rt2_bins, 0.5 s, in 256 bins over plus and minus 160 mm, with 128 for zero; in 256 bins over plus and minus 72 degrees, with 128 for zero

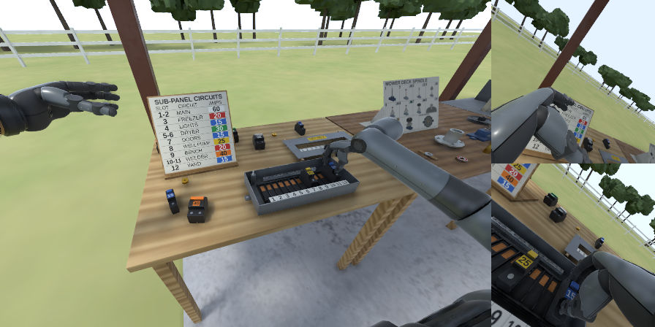R 547 -510 70, 0 -1 -100, 100 -2 0, 34, tips 16 20 123, 26 70 124, 6 71 124, -13 42 57. L 587 137 370, 19 -94 -27, -98 -18 -5, 96, tips 17 13 122, 29 -106 124, 6 -107 125, -18 -107 121. Base. Camera 133 -26 497, 76 -24 -61, -30 -95 0

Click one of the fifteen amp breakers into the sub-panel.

0 128 128 113 128 128 128 205 129 128 128 128 128 128 128 128 128 128 129 127 128 128 128 128 128 128 0 128 128 128 128 128 128 128 128 128 128 128 128 128 128 128
